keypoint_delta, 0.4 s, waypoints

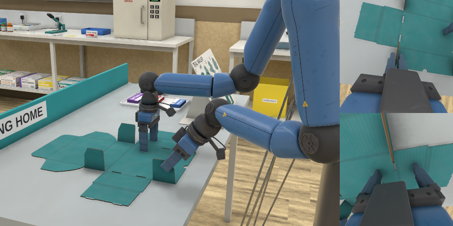R -63 531 1278, 0 100 0, 30 0 95, 90. L 6 484 1003, -59 79 19, 31 0 95, 11. Base. Camera 546, 1 31 95, 100 -2 0

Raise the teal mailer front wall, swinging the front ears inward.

R500513500500500495503501504 L498500501498501493503501508 B500500500
